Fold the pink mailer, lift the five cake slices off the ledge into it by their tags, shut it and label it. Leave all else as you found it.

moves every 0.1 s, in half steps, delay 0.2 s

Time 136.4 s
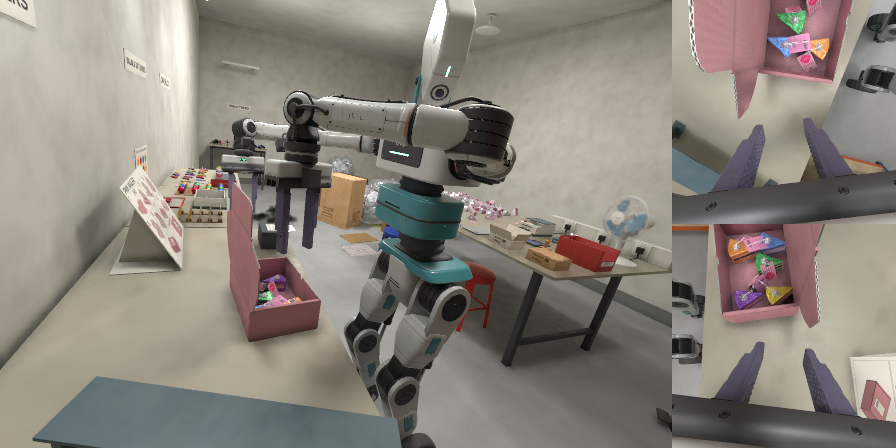C517 R433572484513593466403504474054e472512568 L484561394504600493576502565053e555496374

R486496480496486505500 L469502492497516501500
hold
R499498504
hold
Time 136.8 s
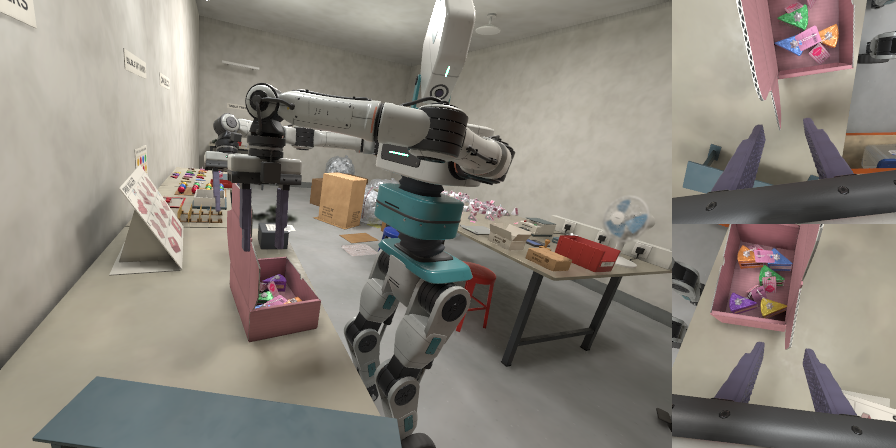C517 R427570475518591464411499454054e470512551 L471561390505599491589500546053e542497384

hold
L498500499
R499498502 L496500499
R497500501
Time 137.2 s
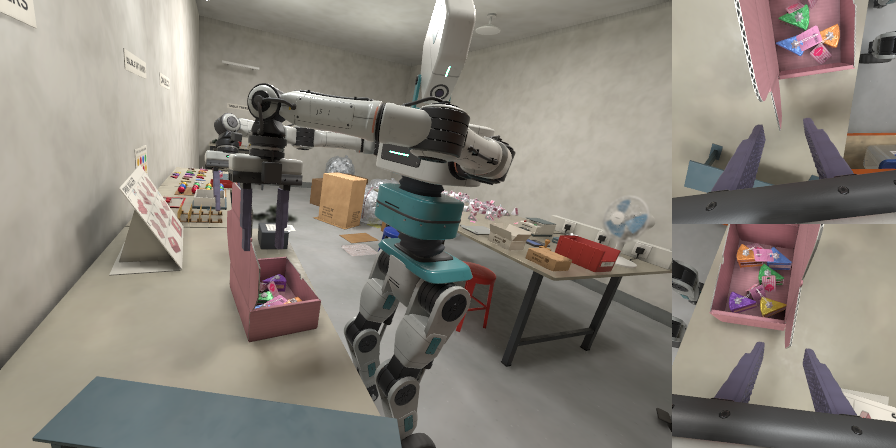C517 R427570475517591464411499454054e470512551 L471561390504599490589501546053e543497383

hold
R500500500
hold
R501508496500500500497 L500510500
R505532487500500500497e499508491 L501536496
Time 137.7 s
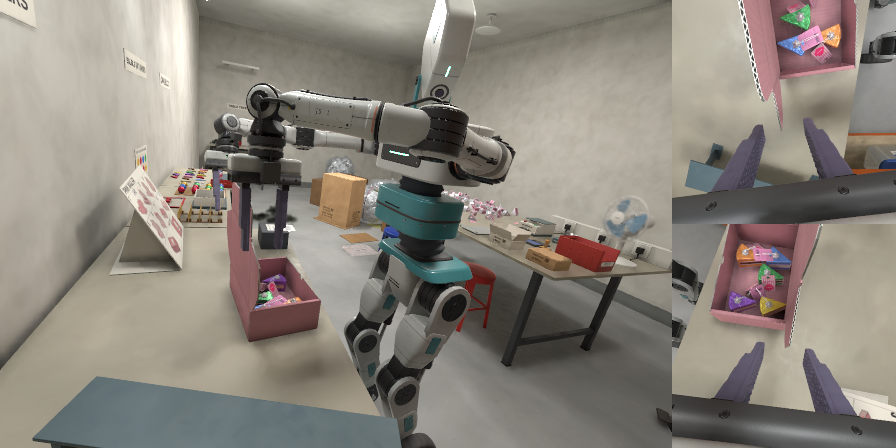C517 R427570476517591464411499454054e470512551 L471561390504599490589501546053e542497384

R511554478e502518490 L503558493500500500496e502520494
R510562474e503524486 L501568492
R511554477500502500474e503524486 L500558494499498502471
R505530487 L501534496
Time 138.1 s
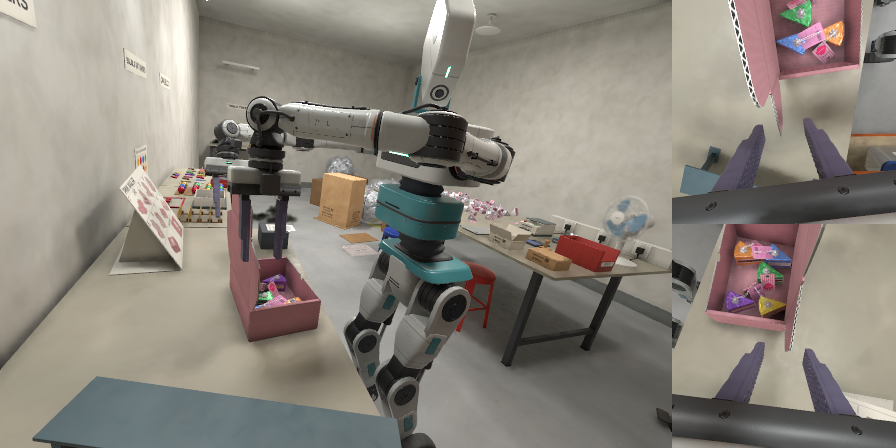C517 R428576473518592464411499454050e470514550 L471568389504599490589501546053e543500383

R501508496499500502500 L501508498500500500500
hold
R500500500500500500475 L499500502500500500475
R500500500
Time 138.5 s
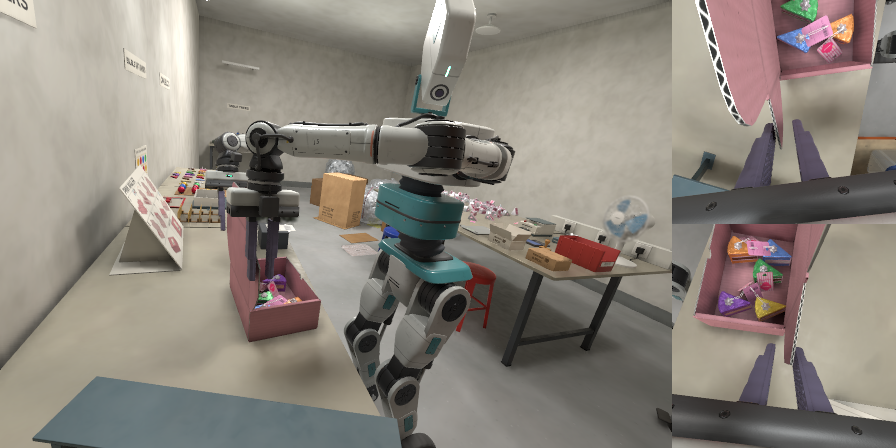C517 R429584470517592463411499455024e471517548 L471576388503599490588502547024e543503383

L500500500
hold
hold
hold
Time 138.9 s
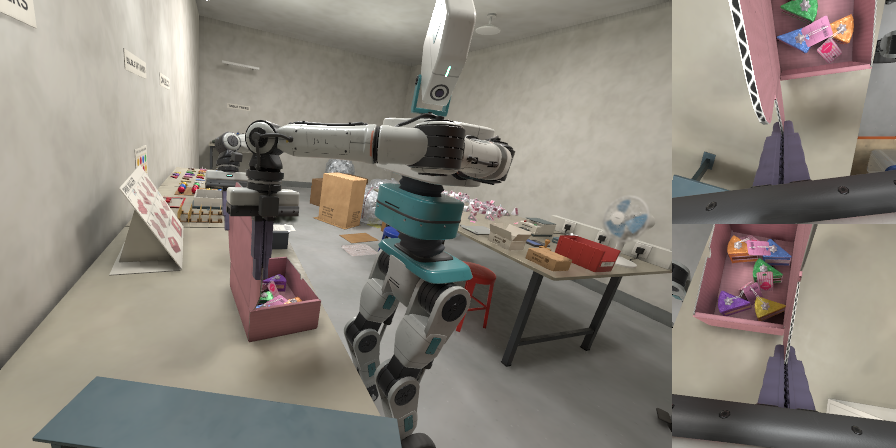C517 R429584470517592463411498455002e471517548 L471576388504599490588502547001e543503383

R504500501500508500500 L503500503500492500500
R515500506498530499500 L513500510500470500500
R527502508498552499500 L522500520500448500500
R534500507498560499500 L525500525502440501500
R535500503498560499500 L524502527502438501500
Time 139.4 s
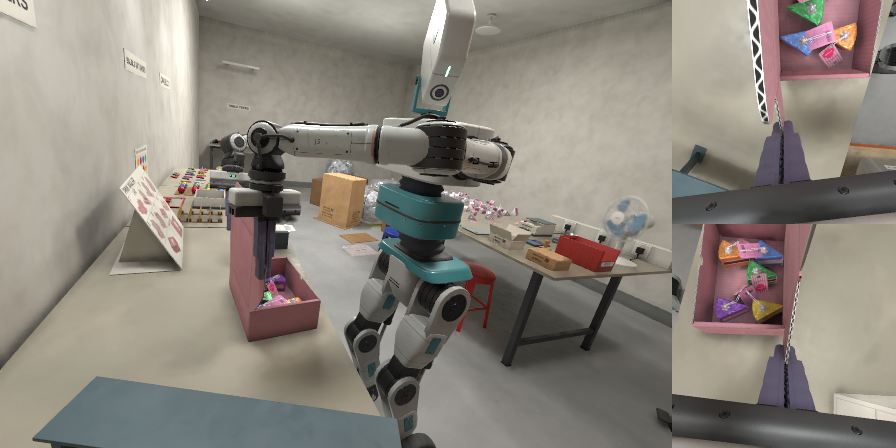C517 R431584471511591461405498470002e471517553 L473576390504599491580502560001e543503382

R534500496498562499500e507482543 L521500530502436501500
R534500494498562499500 L516500530503438499500e503496499
R533500492499560497500 L512500530503438499500e499492502
R530500488498560499500 L508500533502438501500
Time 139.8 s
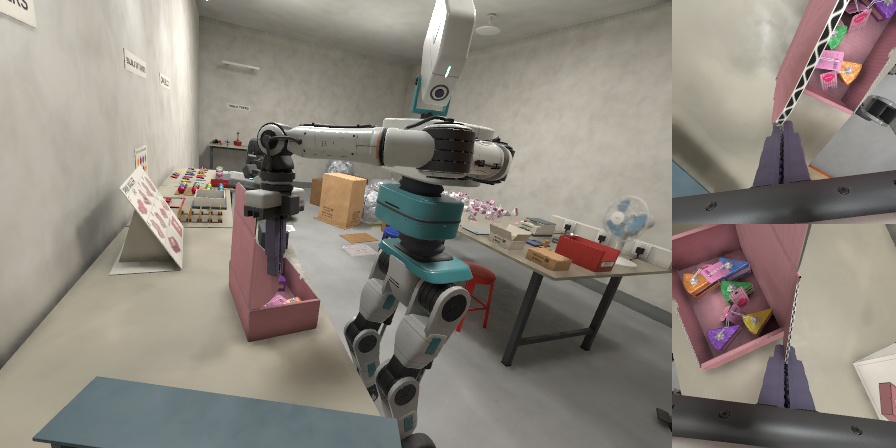C517 R438584471491591459401497517002e473515568 L478577395507600494544503590001e546504380

R528500483498562499500 L506500534502438501500
R527502480498562499500 L502500533502438501500
R524502477498560499500 L498502533502438501500
R522502476498560499500 L493502534502438501500
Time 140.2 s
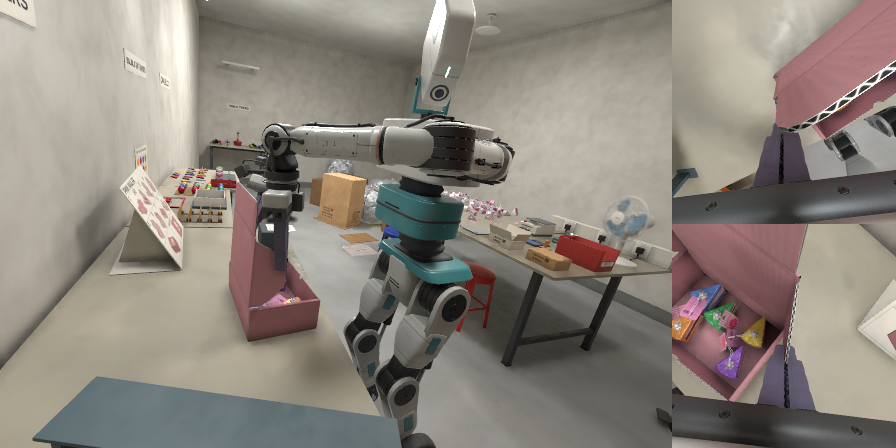C517 R445584469473590466420498560002e472514567 L480577403507600499498502600001e546503380

R520500476498562499500 L489500532502438501500
R517504479497554503500 L494504528500446504500e499492502
R518512492490530515500e502512473 L509512521493470517500e527490480
R519520507485508526500 L524522516487492527500
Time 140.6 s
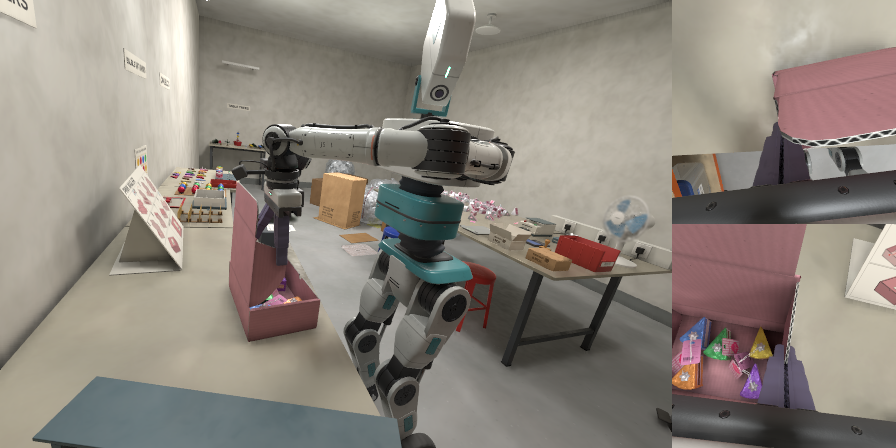C517 R450584464460590480455500589002e471516554 L478577410506600503454500589001e544504381

R519524512486500531500 L529526514484498530500
R517526511486500531500 L527530513484498530500
R514526508486502531500 L524530509484500530500
R512528507486502531500 L522532509484500530500
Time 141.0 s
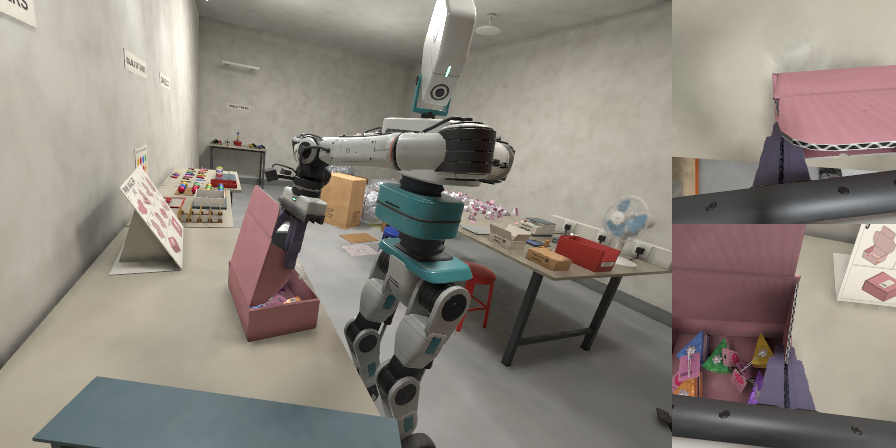C517 R454589464442577473461502592002e471521552 L483581413485599493447498585001e552503375

R510528506486502531500e512546492 L520534508484498530500
R510524506487500527500e513540490 L518532509487498527500e508520495
R506512502492500514500 L509518506494500515500
R500502500499502504500 L502506501
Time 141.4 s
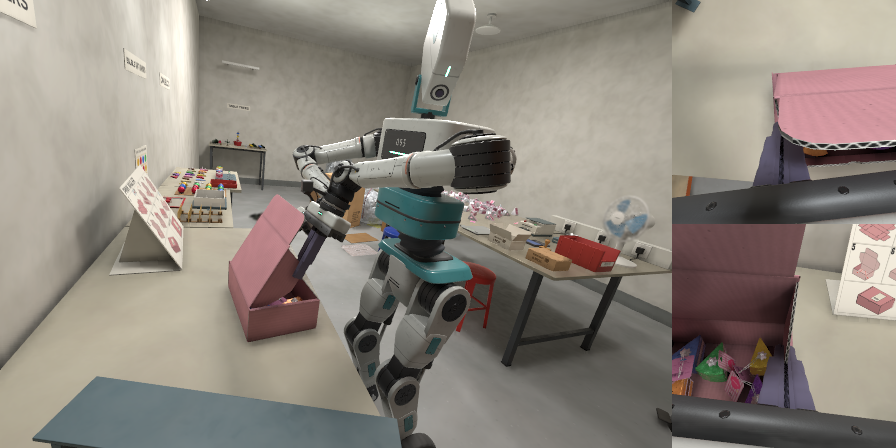C517 R457595466425557465460505592002e474531553 L487588416461590481448496585001e557506372

hold
R498500499
hold
hold
R499500497
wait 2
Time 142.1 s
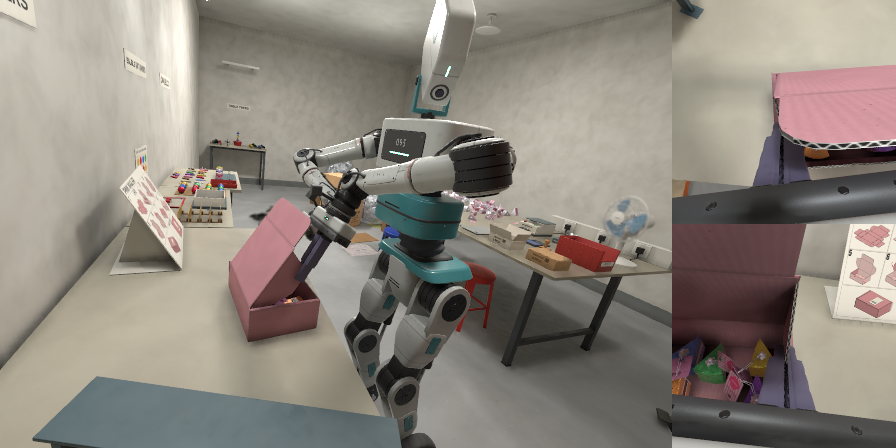C517 R457596466423553464460505592002e475534552 L488589416458588479448495585001e558508372

L500502500500500500515
hold
hold
hold
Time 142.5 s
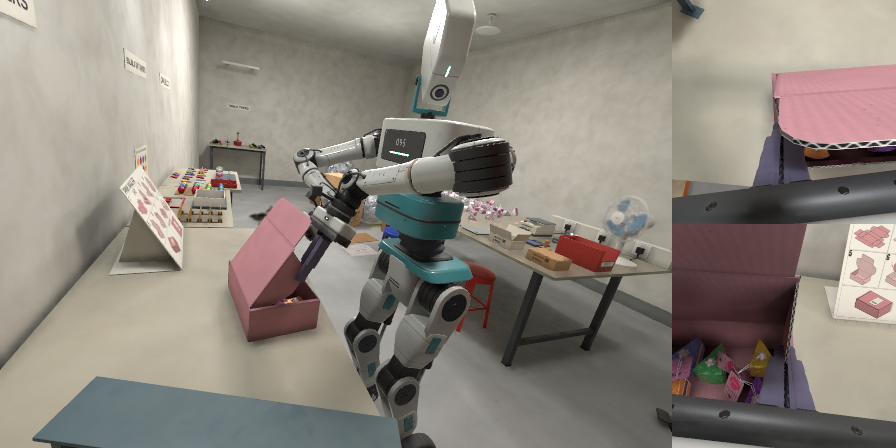C517 R457595466423553464461505592002e475534552 L488589416458588479448496585001e558508371

L498498499502500501509
L504490501
L512476503500500500500
L522458498
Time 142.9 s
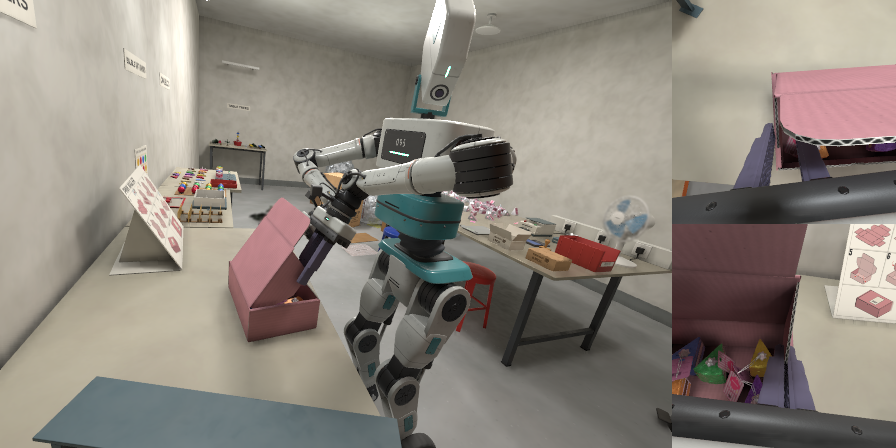C517 R457596466423553464461505592002e475534552 L488589416458588480448495585026e558508371

L533448487
R500502500499500504500 L538456457
R502506501497500507500 L541472422501500498505e597482467
R502508501496500509500 L533472421500512496500
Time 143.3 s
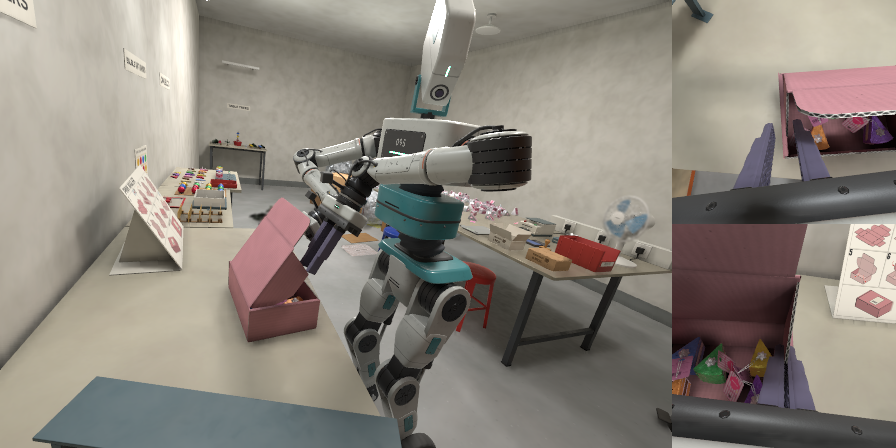C517 R457596466423553464460505592002e475534552 L494580414457588480448495585026e563504369

R502508501494502509500 L522462444497528492515
R501508503494502509500 L508448475493544484500
R501508503497500507500 L496436500491560479519
R502506501498500506500 L490430515490570477500
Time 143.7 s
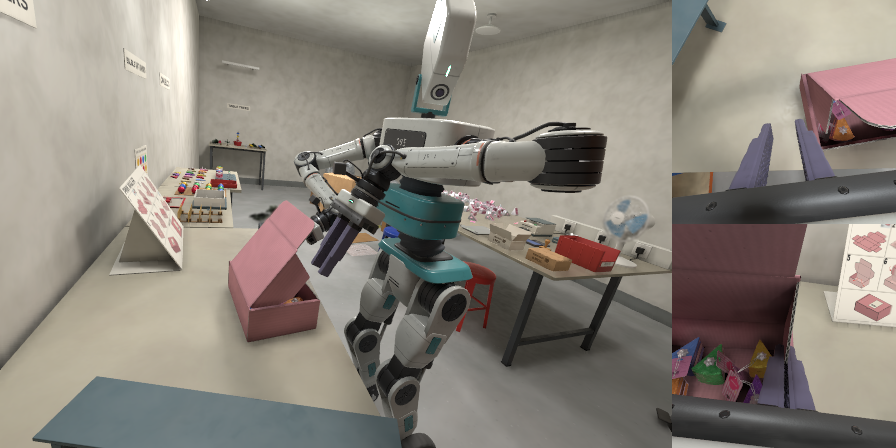C517 R458597466420547463460505592002e476537551 L500573400459590484461498592040e584500363

L490430520490572477508
L483440528492572477500
L470456538492572477506e430464524
L456472552492572477500e406466536
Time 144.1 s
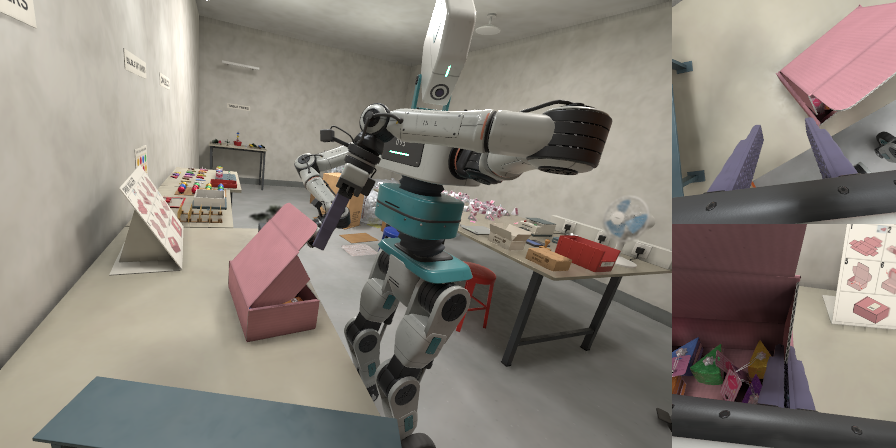C517 R458598466419544462460505592002e477539551 L498557403470595497512507599058e583494364

L446484562490572477507e391474548
L440492567491570479500e384484560
L439496568491570479500e388490572
L450508556494558483500
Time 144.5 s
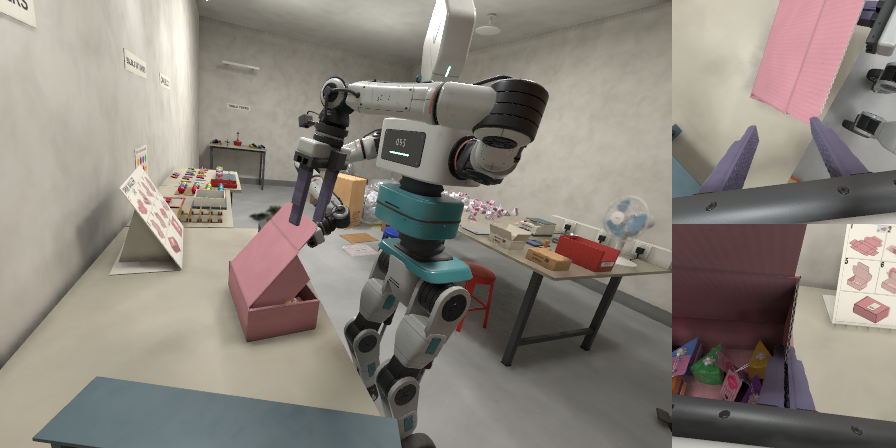C517 R458598466419544462460505592002e477539551 L488552415487599502563506577071e564487372

L463526539495542490500
R500500500 L483546521498524495500
L502560511498508499503
L517564511
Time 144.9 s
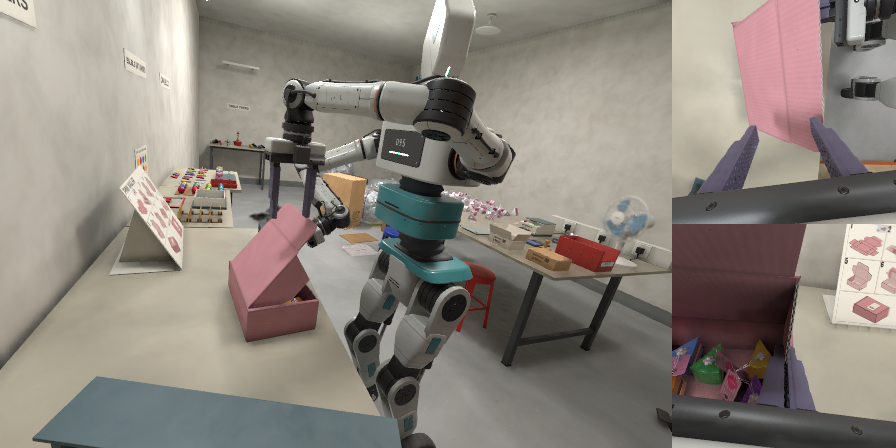C517 R458598466419544462460505592002e477539551 L478555426500600501588500547071e543487385

L531564514e510518485
L524568509
L507572503499500502483
L488570493499500504500
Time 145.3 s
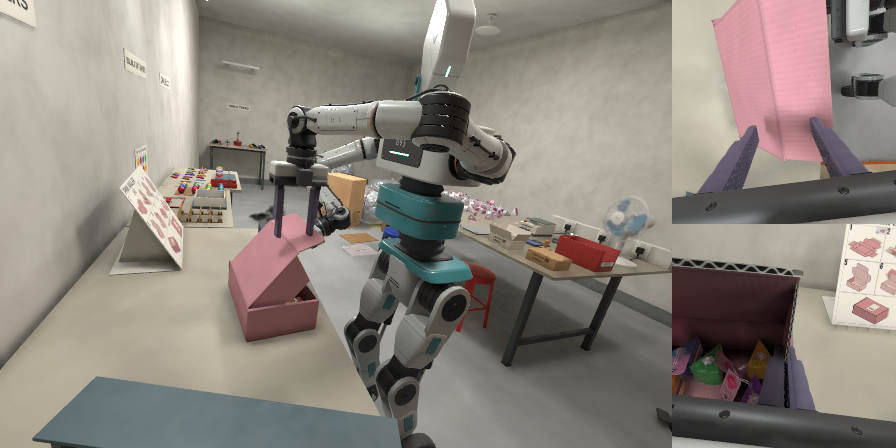C517 R458598466418543462460505592002e477539551 L483568429500600500589500546074e543492385

L472564483495500507469
L472544483494500510500
L479520488492500514500
L495516496494498510500
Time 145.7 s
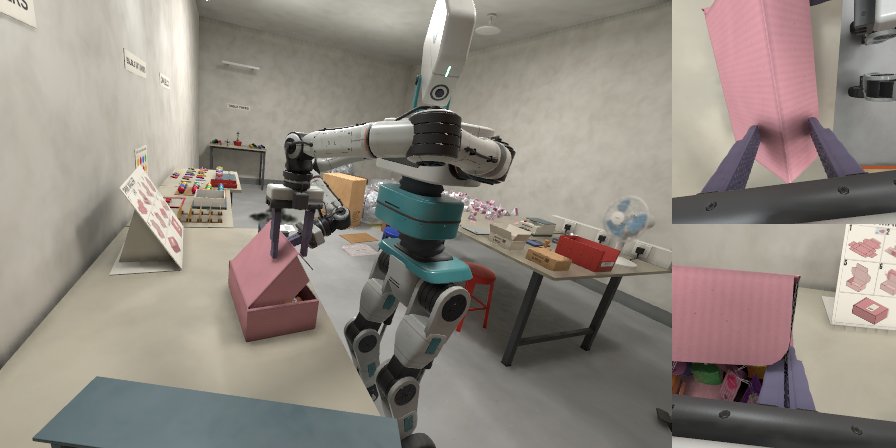C517 R458598466418543463461505592002e477540551 L479581427497600498589503545057e541499385

L499514497
hold
hold
L501510498
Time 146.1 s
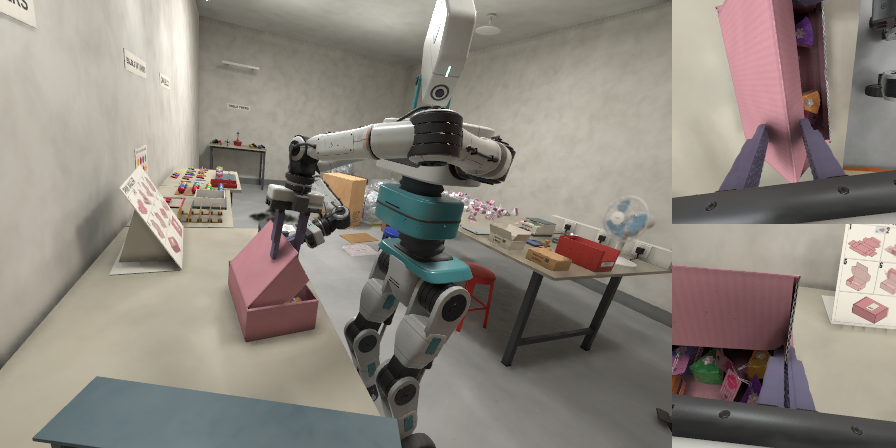C517 R458598466418544463461505592002e477539551 L477581426490599495588511545044e541499384

hold
hold
hold
hold
R501498498498500499514
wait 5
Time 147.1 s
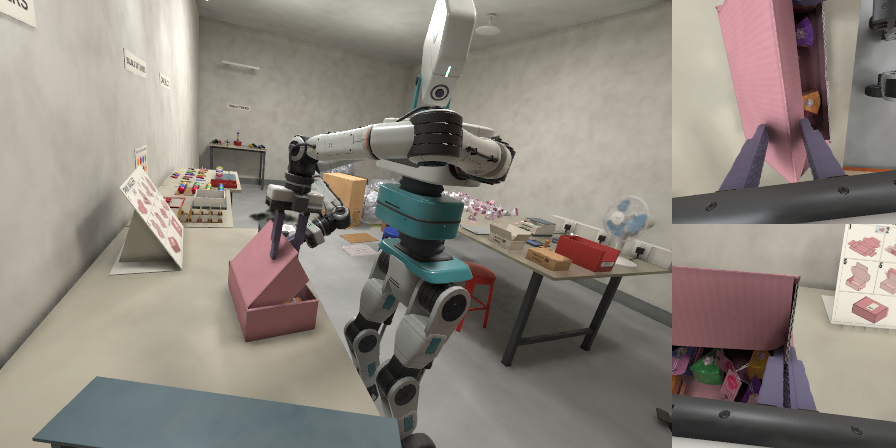C517 R458598466418543462461505592014e477539551 L477582426491599495588511545044e541499384

R507498505501498496509
R525488512506498490500e493484506
R542478525509500482500e492478510
R550470541514502475500e488470525
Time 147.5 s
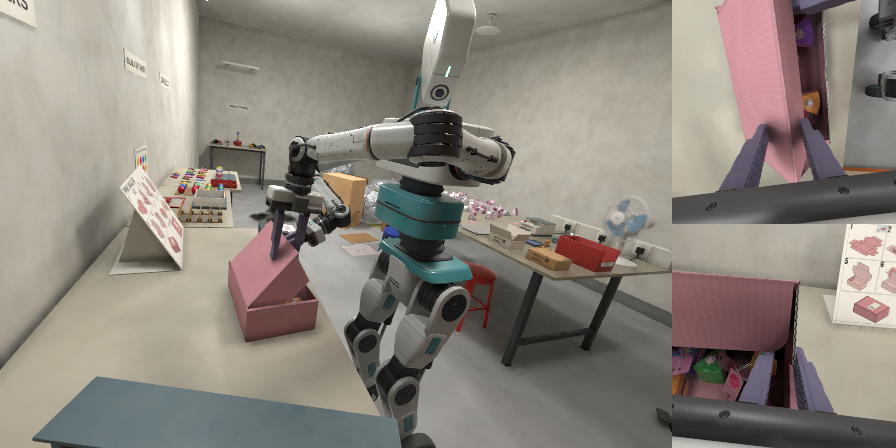C517 R460597467419546462460506591025e477539551 L477582426490599495588511545044e541499384

R537472559519502467500e487458551
R497484580522500459500e491434589
R469496580519500462500e499430603 L503510497499500504500
R475500548511500477500 L510522502492500514500
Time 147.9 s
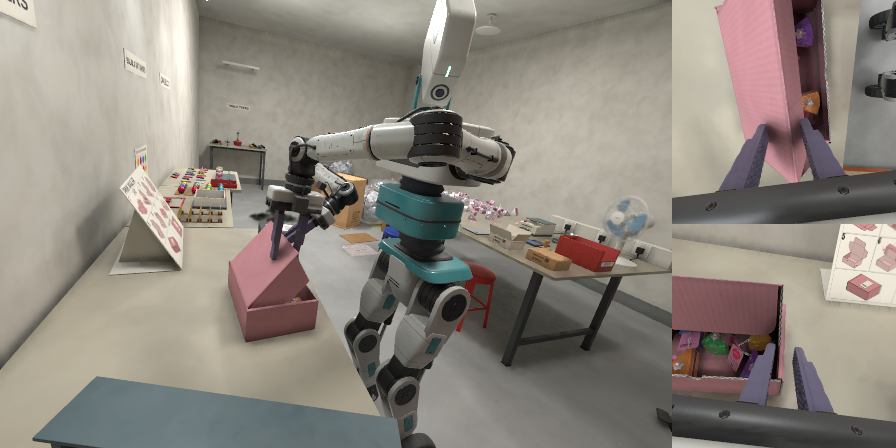C517 R468591477431566469461503592025e475532557 L477582426490599495588511545044e541499384

L517532505486498525500e513496488
L519538505484498530500e511500489
R498500499 L519538505484500530500e505512493
L519540507486500531500e498520499
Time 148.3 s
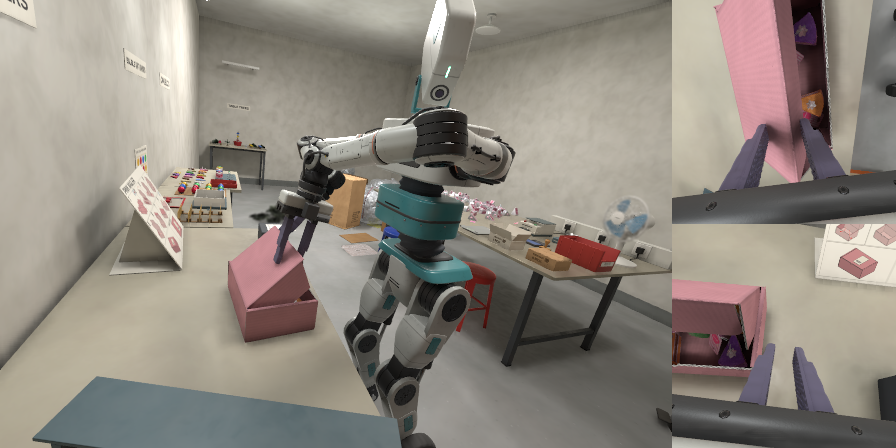C517 R464591486442577474461502592025e475522571 L480586427477596487586526544044e543499383

L516538508487500527507
L516532508492500516500
L516528508499500502525
L515520506508500484500
